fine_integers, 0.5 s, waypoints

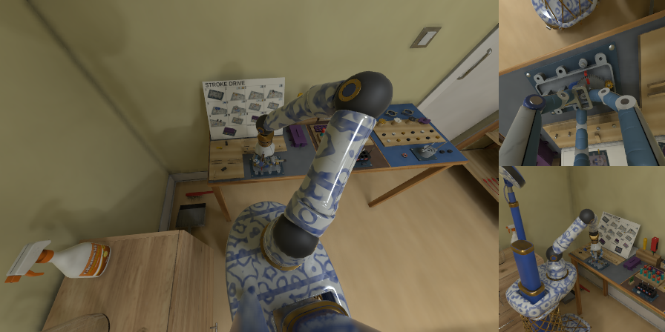R 446 -56 43, 3 -7 -100, 84 54 -1, 26, tips 0 -20 146, 17 11 146, -19 11 146. Base. Head -14 57. Camera 7 134 728, 52 -13 -84, -25 -97 0
44553,-5640,4322,14699,27069,-692,2555,0,-2029,14588,1696,1056,14609,-1925,1076,14568,0,0,0,-2513,10008

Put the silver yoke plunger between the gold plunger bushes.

44490,-5616,4967,14708,27073,-702,1090,0,-1074,14202,503,333,14105,-536,470,13965,-1,1,-2,-2534,10001
